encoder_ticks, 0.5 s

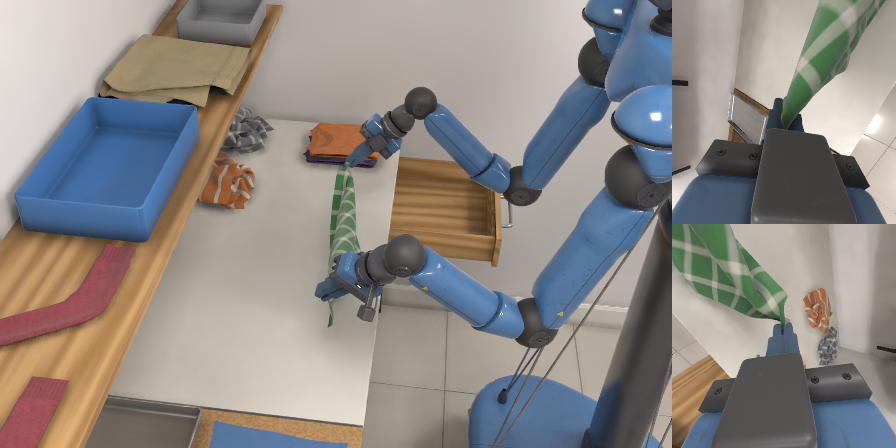R joints 6 14 119 8 -90 -86, 611 -239 991, 68 6 -73, 73 -15 67, 2. L joints 11 14 117 21 -89 -93, 613 235 992, 67 -24 -70, -73 -9 -68, 6. Torso joints 646. Base. Camera 459 1408 2083, 9 -78 -62, -99 -13 2
2112,2204,3400,2134,1024,1074,2,2172,2210,3375,2290,1030,987,6,646,0,0,2048

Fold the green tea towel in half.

2100,2242,3229,2120,1138,1065,0,2143,2251,3210,2246,1128,971,0,646,0,0,2048
